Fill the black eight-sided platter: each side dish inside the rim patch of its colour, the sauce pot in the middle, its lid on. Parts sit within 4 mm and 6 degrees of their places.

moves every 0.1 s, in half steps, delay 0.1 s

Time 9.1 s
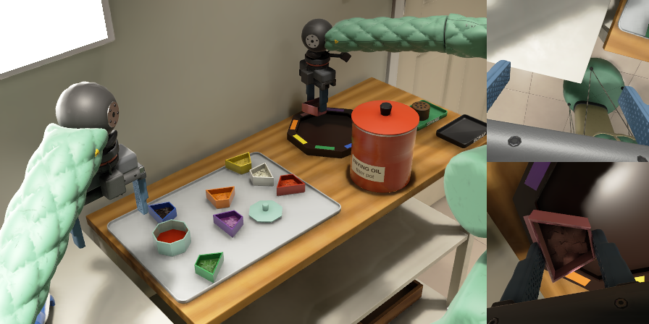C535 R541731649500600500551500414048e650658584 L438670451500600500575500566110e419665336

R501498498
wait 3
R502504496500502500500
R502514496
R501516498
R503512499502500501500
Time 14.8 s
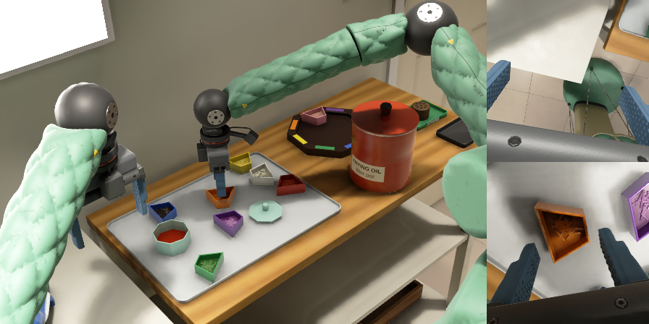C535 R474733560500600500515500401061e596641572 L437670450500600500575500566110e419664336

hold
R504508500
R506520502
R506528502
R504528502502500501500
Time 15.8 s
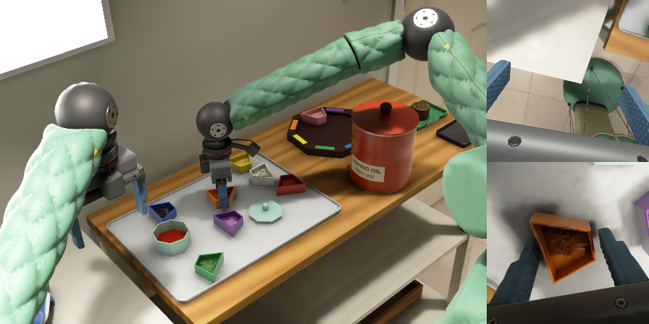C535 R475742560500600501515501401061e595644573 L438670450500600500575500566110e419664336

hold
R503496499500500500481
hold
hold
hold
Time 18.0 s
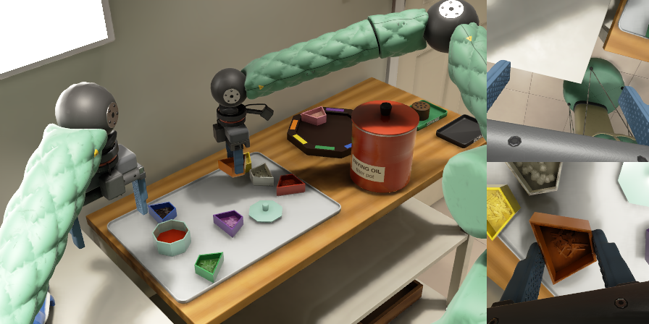C535 R486726575500600501536501407048e608642576 L438670451500600500575500566110e419664337

R575494596500458500500e560532523
R573496596500458500500e554534521
R574496598500458500500e553532518
R575498596500460500500
R576498599500458500500
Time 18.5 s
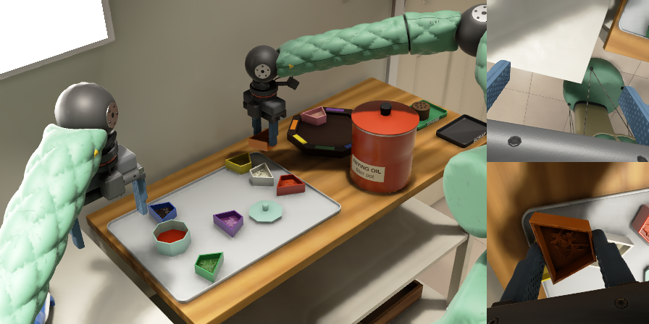C535 R505726601499600500569500428048e628648581 L437670450500600500575500566110e419665336

R576502597501456498500
R575504596502458501500e535530510
R573508596502460501500e532526507
R568512587500462500500
R561516578501466498500
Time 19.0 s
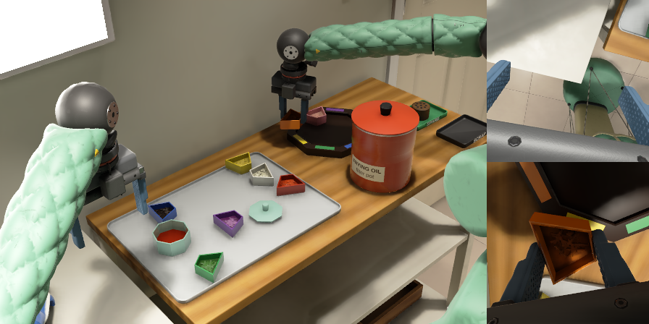C535 R525728628499600500591501459048e643656584 L438670450500600500575500566110e419664336

R545512558502474501500
R528504536502484501500
R515500517500492500500
R504498502
hold
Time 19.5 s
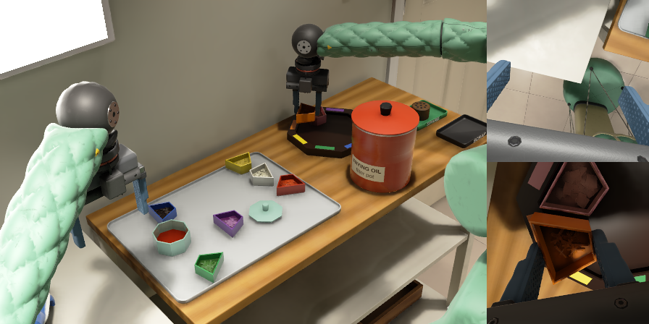C535 R533730639499600500597501476048e649661585 L438670451500600500575500566110e419665336

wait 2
R503496499
R503500499
R503510499
R502516501501500498500
R504518502
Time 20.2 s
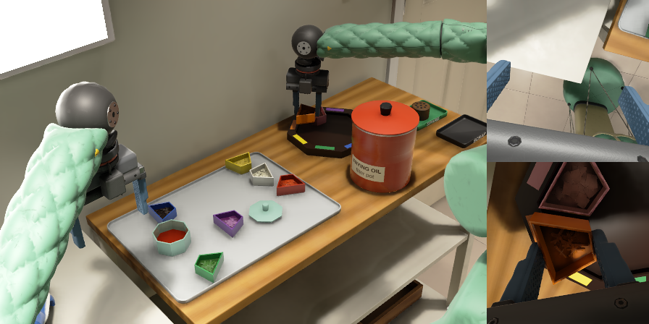C535 R533732639499600500597500476048e648662585 L438670451500600500575500566110e419665336

R504518500e483510504
R505518498e486508503
R503514499
R503514499
R503510499
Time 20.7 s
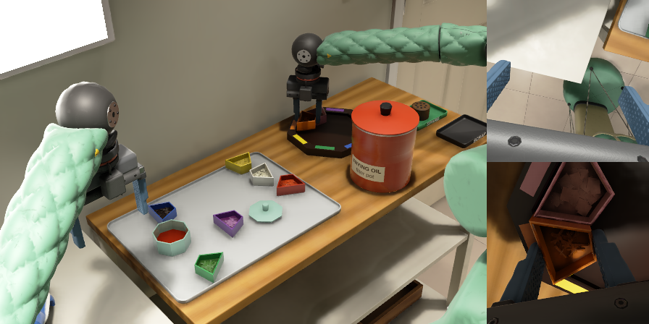C535 R534737639500600500597500476048e648663586 L438670451500600500575500566110e419665336

R503506499
hold
hold
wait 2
R503498499500500500510
R503498499500500500505
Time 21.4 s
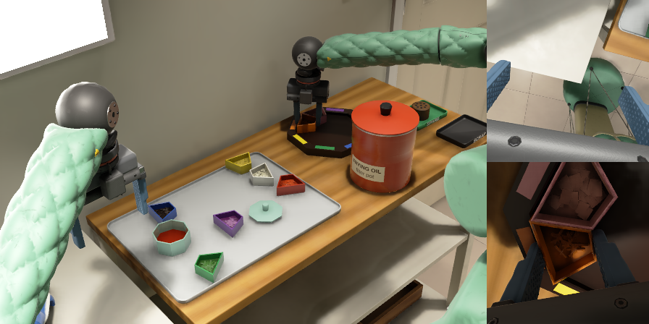C535 R534739639500600500597500476048e648664586 L438670451500600500575500566110e419665336

hold
R503498499
hold
hold
R503492499
R503484499
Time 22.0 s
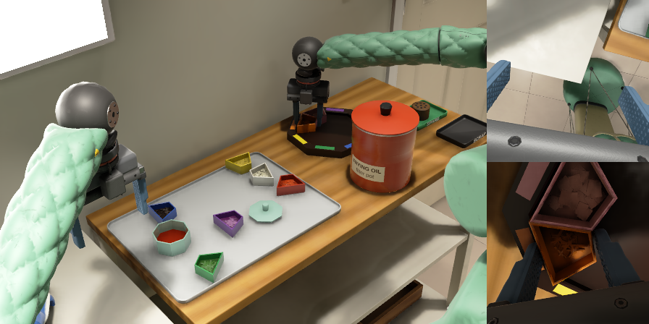C535 R534740639500600500597500476053e648664586 L438670451500600500575500566110e419665336

R501472498
R501460498
R492460492502504501500
R476472479502512501500
R452484460500522500508e445488501
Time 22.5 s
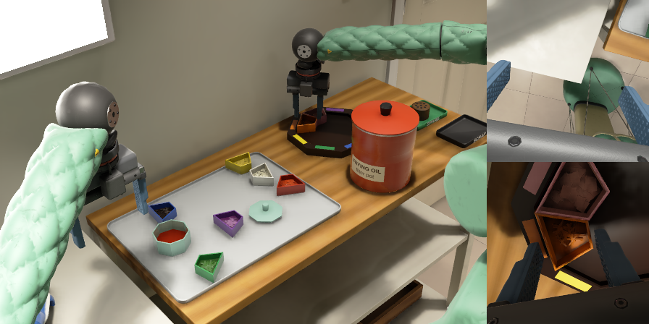C535 R533733639500600501597500475053e648662585 L438670451500600500575500566110e419665336

R424490442500534500500e425482499
R407492428500544500500e410482497
R397494420500548500500e400486495
R397498420500548500500e397488492
R397502420500548500500e394492488
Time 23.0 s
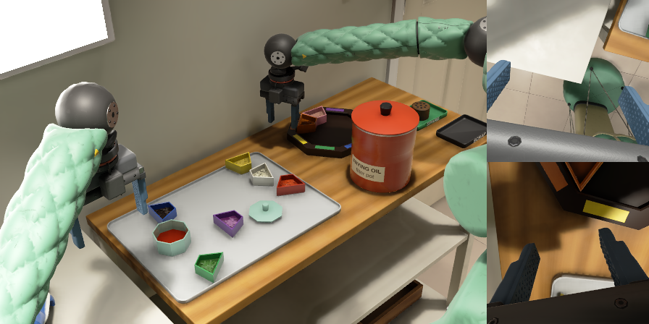C535 R513730623501600501583500445061e632656584 L437670451500600500575500566110e419665336

R404504425499546502500e400496486
R408508429499542502500e398498484
R428506444500534500500
R453504463500524500500
R476500479501514503500
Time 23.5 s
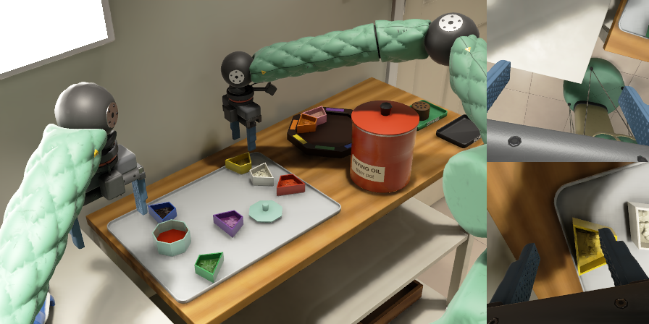C535 R487732604501600500555499417061e609652580 L437670450500600500575500566110e419664336

R492498492
hold
hold
R503498499
R506498492
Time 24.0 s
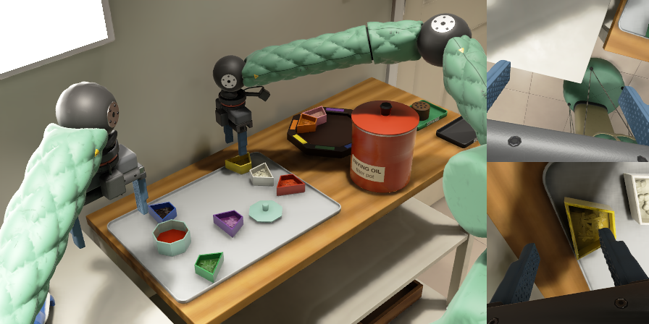C535 R483733602500600501550500414061e606652579 L438670450500600500575500566110e419664336

R515496480500502500500
R520494474
R521496472500502500500
R514498478500502500500
hold
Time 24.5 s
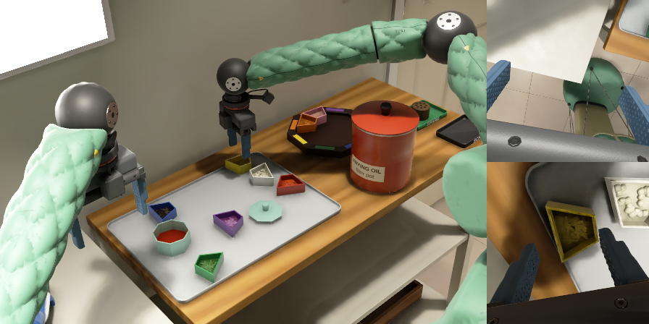C535 R486733597500600501549500413061e610650580 L438670450500600500575500566110e419664336

R503498497
hold
hold
R504506500
R503520499497502501500
